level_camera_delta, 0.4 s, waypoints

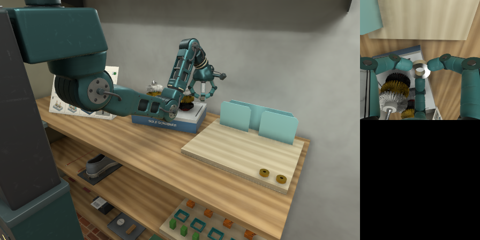R 100 373 939, 0 100 0, -89 0 -45, 28, tips 0 -23 135, 19 11 135, -19 11 136. Base. Camera 1366, 0 45 89, 100 0 0

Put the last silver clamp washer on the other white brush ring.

R439454618500475500485t500506497i489494493m512493492 B500500500
